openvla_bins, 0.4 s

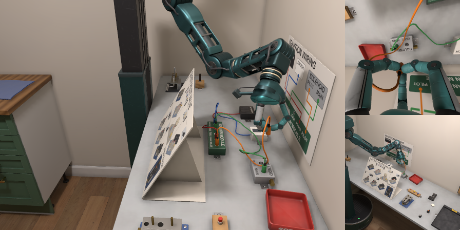R 296 48 867, 9 95 30, 71 -27 65, 8, tips 0 -14 137, 6 4 134, -13 8 138. Base. Camera 1490, -3 -87 -50

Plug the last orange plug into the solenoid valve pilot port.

123 76 94 85 147 129 0 128 128 127 127 128 127 129 128 127 128 128 128
